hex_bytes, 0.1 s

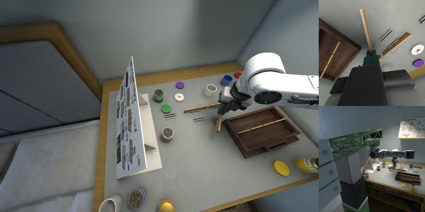R 283 421 237, 0 100 0, -91 0 41, 4. Base. Head -12 58. Camera 540, 0 85 53, 100 0 0

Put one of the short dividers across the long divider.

7E27407EC804802721FFF800800800800800
